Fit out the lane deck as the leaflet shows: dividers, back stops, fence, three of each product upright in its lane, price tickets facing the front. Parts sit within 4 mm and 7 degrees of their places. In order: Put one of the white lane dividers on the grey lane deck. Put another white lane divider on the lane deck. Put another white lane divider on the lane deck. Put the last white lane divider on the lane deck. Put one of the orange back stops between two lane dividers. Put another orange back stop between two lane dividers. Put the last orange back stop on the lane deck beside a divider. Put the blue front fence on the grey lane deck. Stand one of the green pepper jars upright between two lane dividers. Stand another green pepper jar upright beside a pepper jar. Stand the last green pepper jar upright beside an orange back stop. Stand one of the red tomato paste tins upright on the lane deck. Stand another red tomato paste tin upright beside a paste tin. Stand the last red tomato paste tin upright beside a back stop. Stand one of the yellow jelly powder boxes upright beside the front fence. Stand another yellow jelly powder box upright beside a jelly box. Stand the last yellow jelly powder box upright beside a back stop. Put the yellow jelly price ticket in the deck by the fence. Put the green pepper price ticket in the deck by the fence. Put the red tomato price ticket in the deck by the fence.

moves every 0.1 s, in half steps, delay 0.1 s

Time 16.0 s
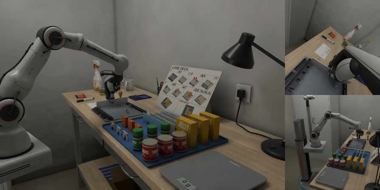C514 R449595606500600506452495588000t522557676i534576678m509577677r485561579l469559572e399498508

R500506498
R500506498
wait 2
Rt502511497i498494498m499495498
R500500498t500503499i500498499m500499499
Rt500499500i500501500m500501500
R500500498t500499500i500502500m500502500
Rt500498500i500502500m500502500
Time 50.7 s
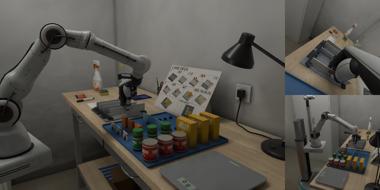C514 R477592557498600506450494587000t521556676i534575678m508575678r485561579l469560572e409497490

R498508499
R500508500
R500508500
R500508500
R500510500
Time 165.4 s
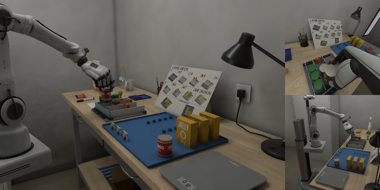C514 R446569579515591537593500462031t521531676i521601678m509564589r486561580l469560572e362480474

hold
R501498496
R503498493
R503498495
hold
hold
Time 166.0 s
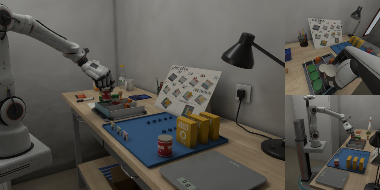C514 R446570578515591538593500463031t521531676i521601678m509564589r486561580l469560572e362480474

hold
R500500498
R498504499
R498508499
R500514498
R501522498
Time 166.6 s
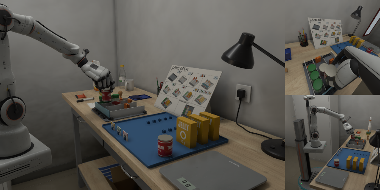C514 R446571579515591538593500463031t521531676i521601678m509564589r486561580l469560572e362480474

R504532499
R504538501
R504542499
R502540500
R501534498t502519497r500501499
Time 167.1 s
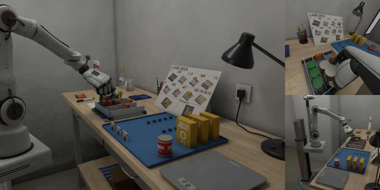C514 R447582579515591537593500463031t521531676i521601678m509564589r486561580l469560572e364480479

R500524498
R499516496
R500510498
R500510498
R500510498
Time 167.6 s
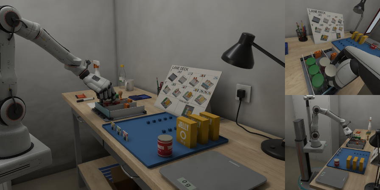C514 R447588579515591538593500463031t522531677i521601678m509564589r486561579l469560572e366481482

R499506496
R499502496
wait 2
Rt500509499i501491499
R500500498t499500500i500499500
Rt500499500i500501500
Rt500499500i500501500
Rt500498500i500502500
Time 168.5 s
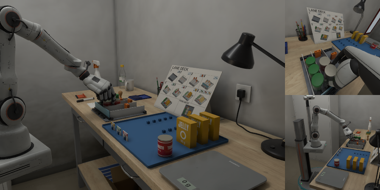C514 R447589579515591538593500463033t523529677i521603678m509564589r486561579l469560572e366481482

R500496500t500497500i500502500
Rt499491500i500509500m500498506r500498505l501497503
R501490498t499493500i500507500m500497510l500498504
R501476498i500504500m500497511r500497510l501497508
R503460493500498500500t500500499m499500509r500499506l501499505
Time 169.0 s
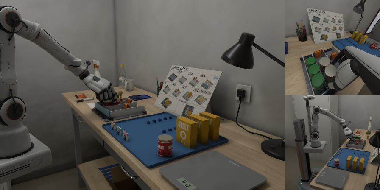C514 R447587579515591538593500463044t522521677i521611678m509562597r486559584l469557576e366481482

R511452477498492499500m499501506r500500505
R525450457495484497500r500500503l500500502
R538462434493474496500m500500502r500500503l500500502
R546478415490468494500t499500500r500500503l500500502
R551488410488468493500r500499502l501500502
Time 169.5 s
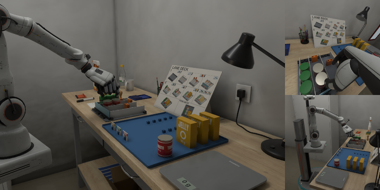C514 R453577568512593535597496478043t522522676i521611678m509562605r486558592l469556582e361480471

R549490412488468493500r500499502l501500502
R542494424490472494500
R534496436492478494500l500499502
R532496443492480494500
R528496446493482496500
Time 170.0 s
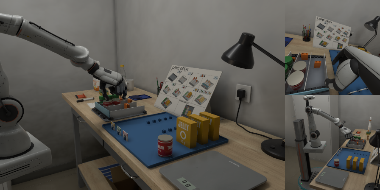C514 R465575547508595529599490505043t521522676i521611678m509562605r486557594l470556584e352480463

R526498453493484496500
R523498460493484496500
R523496460493484496500l501500500
R523496458495486495500
R523498458495486497500
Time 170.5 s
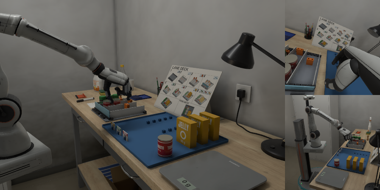C514 R472575535508597524597487522043t521522676i521611678m509562605r486557594l470555585e350480465

R523500458495484497500
R523500458495484495500
R523498458493484496500
R527498450493480496500
R532498445493478496500
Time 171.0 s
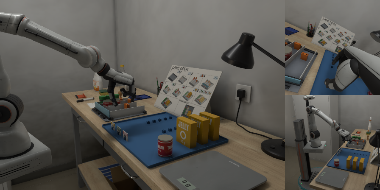C514 R478574523507598520592486537043t521522676i521611678m509562605r486557594l470555585e352480467

R536498436492476494500
R542498426490472492500
R546500417488468493500
R549502412486466493500
R547502413488466493500
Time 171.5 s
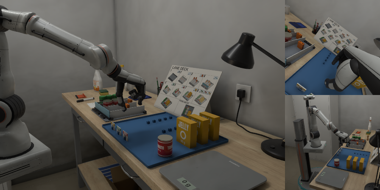C514 R489574503509599514578485561043t521522676i521611678m509562605r486557594l470555585e363480470

R549502410488466493500
R549502410486468493500
R549504412486468493500
R547504413488466493500
R547506413488466493500
